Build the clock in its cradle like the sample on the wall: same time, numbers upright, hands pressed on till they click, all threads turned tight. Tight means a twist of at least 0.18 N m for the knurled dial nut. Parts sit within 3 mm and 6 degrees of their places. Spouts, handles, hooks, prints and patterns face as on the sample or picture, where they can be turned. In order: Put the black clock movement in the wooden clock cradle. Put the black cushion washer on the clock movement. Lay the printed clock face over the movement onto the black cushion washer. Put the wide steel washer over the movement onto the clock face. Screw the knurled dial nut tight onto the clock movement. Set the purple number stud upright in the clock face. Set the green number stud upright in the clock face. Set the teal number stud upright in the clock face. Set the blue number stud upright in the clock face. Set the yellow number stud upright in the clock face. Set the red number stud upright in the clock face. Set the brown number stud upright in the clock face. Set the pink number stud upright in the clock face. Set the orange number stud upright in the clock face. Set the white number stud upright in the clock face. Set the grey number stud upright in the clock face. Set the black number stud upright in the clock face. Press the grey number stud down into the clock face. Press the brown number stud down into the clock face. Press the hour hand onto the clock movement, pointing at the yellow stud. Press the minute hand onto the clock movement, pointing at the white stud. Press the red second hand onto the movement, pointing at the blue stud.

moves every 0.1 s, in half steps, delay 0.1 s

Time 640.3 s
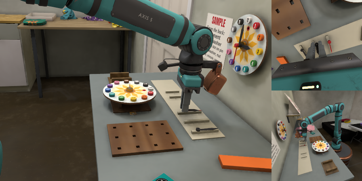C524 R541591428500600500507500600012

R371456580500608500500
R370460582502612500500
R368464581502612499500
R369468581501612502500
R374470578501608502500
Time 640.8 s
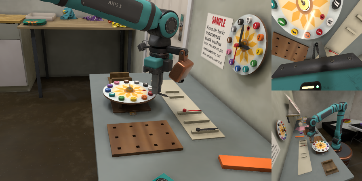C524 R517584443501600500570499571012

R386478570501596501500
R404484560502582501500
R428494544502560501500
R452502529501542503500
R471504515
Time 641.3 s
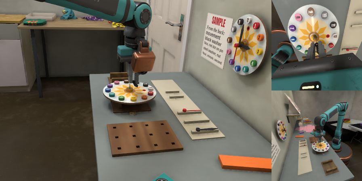C524 R500581454501600500596499528012

hold
R493500502500504500500
hold
hold
hold
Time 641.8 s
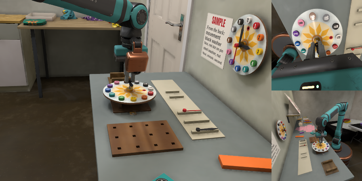C524 R498582455500600500597500524012

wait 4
R499500498
R499508498500502500500
R499514498
R499518498
R500516500500502500500
hold
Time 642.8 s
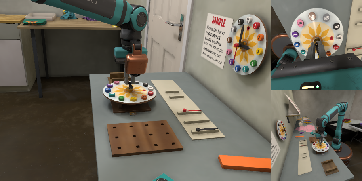C524 R498584455500600500597500523012

R500504500
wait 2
R498498498
hold
R498500498
R498504498
R498508498
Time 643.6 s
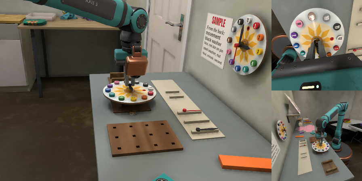C524 R499586455500600500598500522012

R498512498
R498510498
R498494498
hold
hold
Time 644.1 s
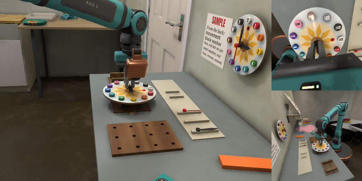C524 R499587455500600500598500522012

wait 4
R500498500
hold
R500500500
R498502500
R498506498
R498510498
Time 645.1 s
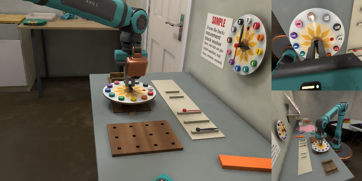C524 R499586455500600500598500522012

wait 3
R498502498
R498508498
R498514498
R498520498
R498524498
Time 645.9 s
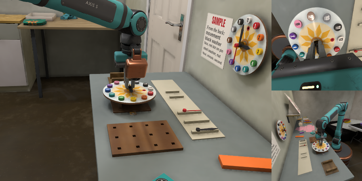C524 R499588455500600500598500522012

R498526498
R498528498
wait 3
R498524498
R498514498
R498504498
R498500498
R498496498
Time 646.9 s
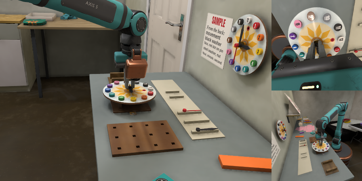C524 R499588455500600500598500522012

R498494498
hold
hold
hold
R498496498
R498498498500500498510
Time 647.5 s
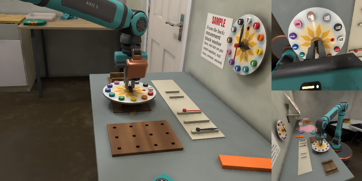C524 R499588455500600500598500522012

R498500498500500500509
hold
R498500500500500500500
R498496500
R498484498
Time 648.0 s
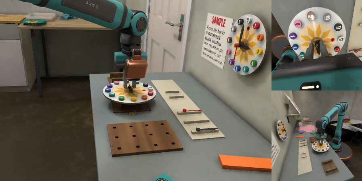C524 R499588455500600500598500522021

R498468498
R501438494500498500500
R509416488500492500500
R539428464500468500500
R569458436500442500500
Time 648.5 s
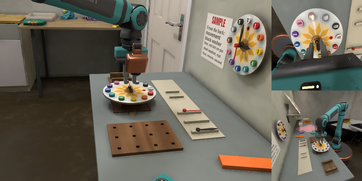C524 R499580454500600500597500524021

R596494414500422500500
R608518402500412500500
R612530398501408498500
R614538396501406498500
R614542396500406500500
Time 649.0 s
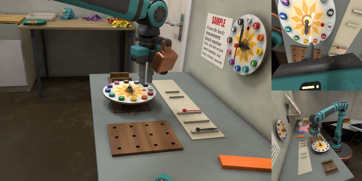C524 R517579439500600500574500567021

R614544396499406499500
R615544397499406498500
R614546398499406498504
R609546401499410498500
R601546406499416498500
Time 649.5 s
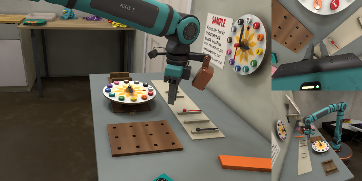C524 R538587421500600500523500597025

R585544422500428498500
R566540437500444498500
R543530457500462500500
R525522474500478500500
hold
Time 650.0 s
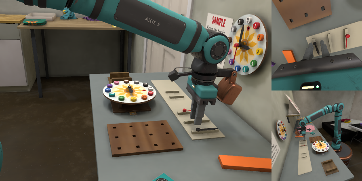C524 R552595408500600501483499599025

hold
hold
R500500500
hold
hold
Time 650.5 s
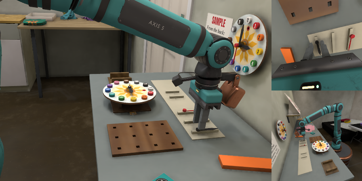C524 R553596407500600501480499598025

hold
R498506500
R498516500
R498522500
R498522500
R498514500
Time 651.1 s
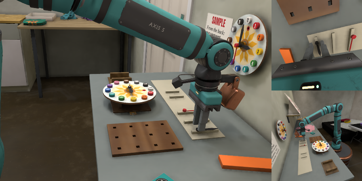C524 R553599407500600500480499598025

R498508500
hold
R498500500500500498475
hold
hold
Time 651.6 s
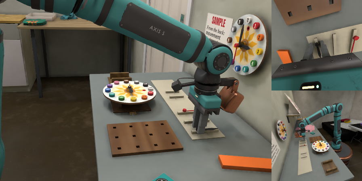C524 R553601407500600501480499598013

hold
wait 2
R498486502
R493472505
R475456522
R451444541
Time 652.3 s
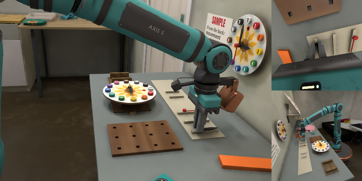C524 R553599407500600501480499598012

R424442564
R404446581
R392454592500502500500
R387462598
R384466599
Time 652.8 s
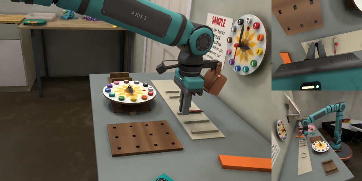C524 R538589420501600500481500598012

R383466599502502500500
R381468599
R381468599
R384472598
R389474595502502500500
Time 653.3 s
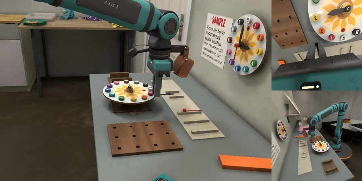C524 R517584438501600500482500598012

R401480585
R415488572
R435496553
R457502535
R474504520
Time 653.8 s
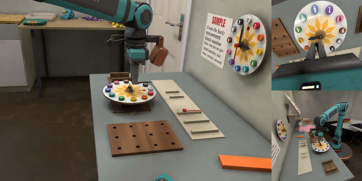C524 R501581453501600501482500598012

hold
hold
hold
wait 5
R498500498
R498504498
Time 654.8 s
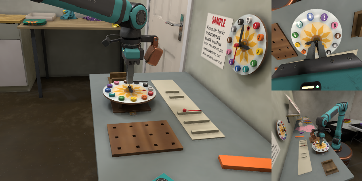C524 R498582455501600501482499598012

R498510498
R498512498
R498514498
R498514498
R498512498
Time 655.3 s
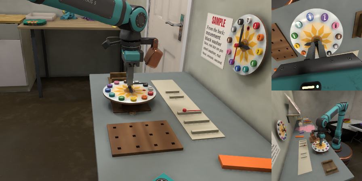C524 R498584455501600501482499598012

R498498498
hold
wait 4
R500498498
hold
hold
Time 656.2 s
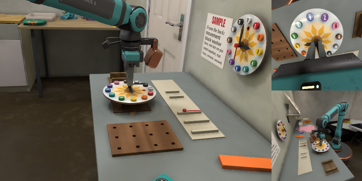C524 R498584454501600501482499598012

R500498498
R500500498
R498504498
R498508498
hold
R498504500
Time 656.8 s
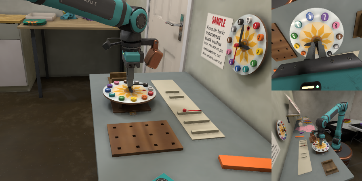C524 R499585454501600501482499598012

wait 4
R498500498
R498504498
R498512498
R498516498
R498522500
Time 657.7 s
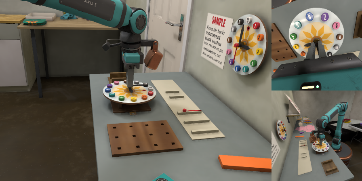C524 R499586454501600501482499598012

R498524500
R498526500
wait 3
R498522500
R498512498
R498504498
R498498498
R496496497
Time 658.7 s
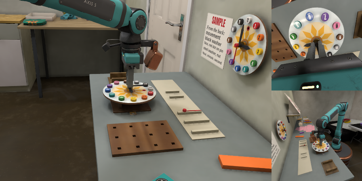C524 R499586454501600501482499598012

R496494497
hold
hold
R498494498
hold
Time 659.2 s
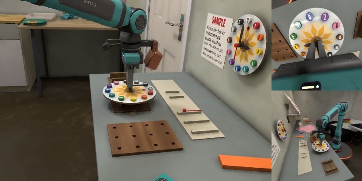C524 R498586454501600501482499598012

hold
R498496498
R498500498502500500510
R498500498502500500509
hold
R500498500500500500500
R500496500
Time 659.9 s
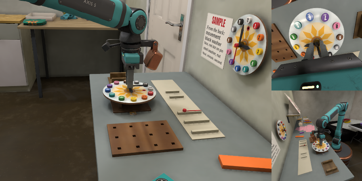C524 R498586454501600502482498598021

R498486500
R500470498
R514448492
R533436486
R568454474
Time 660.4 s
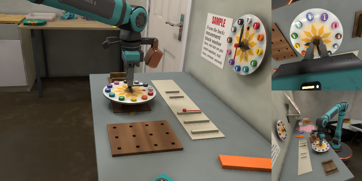C524 R499582454501600501482499598021

R600486461
R626520454498502502500
R639540450
R641550448
R641554447498502500504
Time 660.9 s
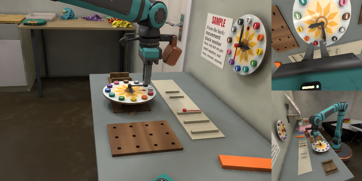C524 R519581448500600501483499599021

R634554450
R626556452
R606552461
R584546467
R557534477
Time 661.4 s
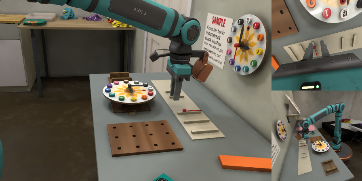C524 R542592439499600500484500599025

R533522487
R515512492
hold
hold
hold
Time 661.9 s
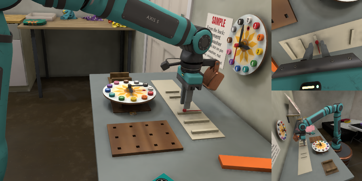C524 R548596437500600500484500599025

hold
R500508500500502500500
R500518500
R500526500
R500526498
R498518498
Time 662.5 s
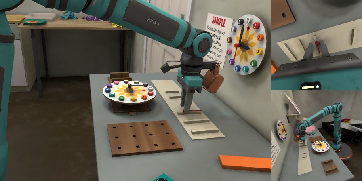C524 R548599437500600500485500599025

hold
hold
R498500500500500500475
hold
hold
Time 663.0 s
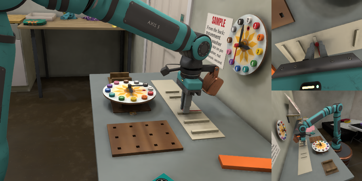C524 R548600437500600500485500599012

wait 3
R496486499500496500500
R492472501500488500500
R479456505500466500500
R466448510500440500500
R452448515500416500500
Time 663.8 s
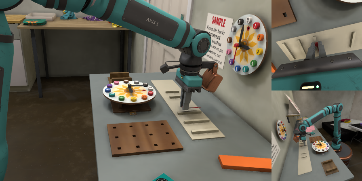C524 R546596438500600500472500596012

R445452517502400501500
R440458519502392501500
R437462521502388501500
R436468521501386498500
R436472520500384500500
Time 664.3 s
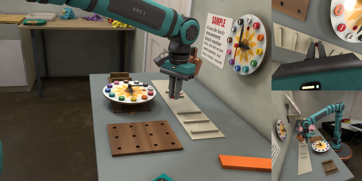C524 R536588442500600500418500558012

R435472519500384500500
R437474521500386500500
R435474521500386500500
R435476521502386500500
R437478520500386502500
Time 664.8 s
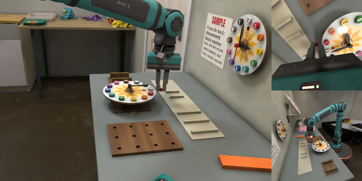C524 R524584446501600500401501488012

R435478520502386502500
R436478520500386500500
R437480520500384500500
R435482521500384500500
R435484521500384500500
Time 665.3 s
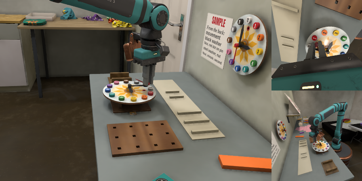C524 R513580450500600500435501424012

R436488521501388502500
R439492520501390502500
R446496517501402502500
R454504513500416500500
R465510511500436500500
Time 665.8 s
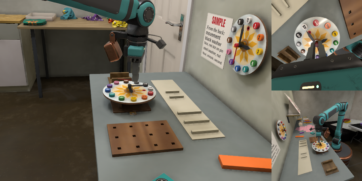C524 R502580453499600501497501400012

R474514507500456500500
R484510503500474500500
hold
hold
hold
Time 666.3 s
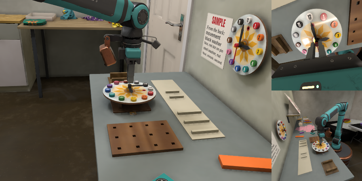C524 R499582454499600500516500401012

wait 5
R498500498
R498502498
R498504498500498500500
R498506498
R498506498
R498508498
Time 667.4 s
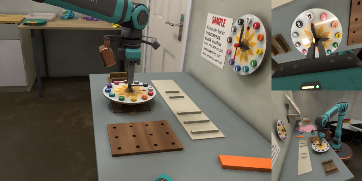C524 R499583454499600500517500401012

R498506500
R498498498
hold
R498492498
hold
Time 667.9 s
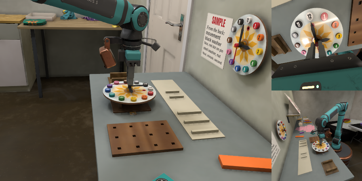C524 R499583454499600500517500401012

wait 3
R498498500
hold
hold
R496498497
hold
hold
R499498496
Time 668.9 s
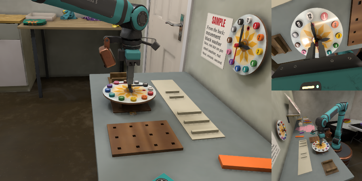C524 R498583454500600500517500401012

R501498496
hold
R500498498
R500498500
hold
R498500500
